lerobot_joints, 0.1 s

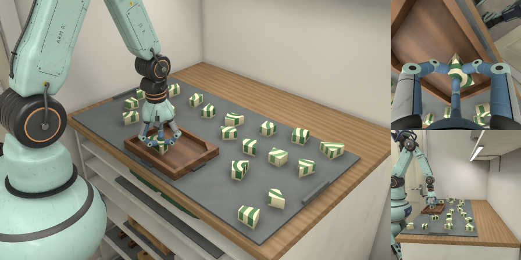R joints 1 19 135 -2 19 -110, 338 -6 926, 2 -1 -100, -35 94 -2, 26, tips 0 -21 132, 18 10 132, -18 10 132. Torso joints 313. Base. Camera -277 -825 1592, 58 63 -52, 72 -69 -3
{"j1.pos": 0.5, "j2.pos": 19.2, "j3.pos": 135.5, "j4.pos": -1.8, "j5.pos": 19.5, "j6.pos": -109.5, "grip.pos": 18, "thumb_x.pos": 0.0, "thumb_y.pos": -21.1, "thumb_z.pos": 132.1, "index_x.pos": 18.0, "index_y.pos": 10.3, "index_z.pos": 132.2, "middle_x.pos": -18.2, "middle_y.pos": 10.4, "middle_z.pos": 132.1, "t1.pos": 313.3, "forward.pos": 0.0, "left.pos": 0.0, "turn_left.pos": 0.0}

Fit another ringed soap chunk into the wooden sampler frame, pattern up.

{"j1.pos": 0.5, "j2.pos": 18.5, "j3.pos": 135.5, "j4.pos": -1.8, "j5.pos": 20.1, "j6.pos": -109.6, "grip.pos": 16, "thumb_x.pos": 0.0, "thumb_y.pos": -22.1, "thumb_z.pos": 132.1, "index_x.pos": 19.0, "index_y.pos": 10.3, "index_z.pos": 132.1, "middle_x.pos": -19.2, "middle_y.pos": 10.4, "middle_z.pos": 132.1, "t1.pos": 313.3, "forward.pos": -0.2, "left.pos": 0.1, "turn_left.pos": 0.0}
